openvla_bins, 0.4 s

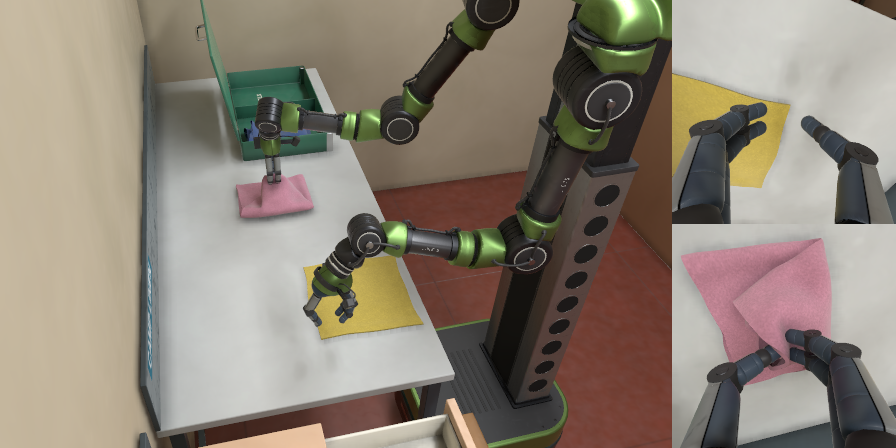R -184 -135 1812, 2 85 52, 19 51 -84, 0, tips 0 -6 141, 12 10 144, -12 10 145. L -14 211 1398, -5 77 63, -92 21 -34, 37, tips 0 28 146, 12 -27 147, -12 -27 147. Base. Camera 1953, 1 -76 -65

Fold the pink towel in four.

124 127 154 123 129 127 0 128 128 128 128 128 128 128 128 128 128 128 128 128 128 128 75 128 128 128 128 128 128 128 128 128 128 128 128
